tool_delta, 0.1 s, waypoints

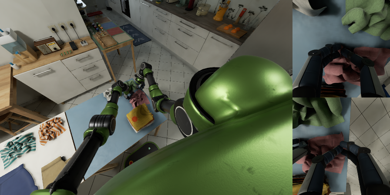R -56 777 589, 0 100 0, 77 0 64, 0, tips 0 -5 145, 12 5 146, -12 4 146. L -161 814 513, 0 100 0, 75 0 66, 0, tips 0 8 142, 12 -9 144, -12 -9 144. Base. Camera 1649, 0 85 53, 100 0 0

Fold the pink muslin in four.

R500499500t500502499i500499500m500499499 L500502500500500500501t500498499i500503499m500502499 B500500500
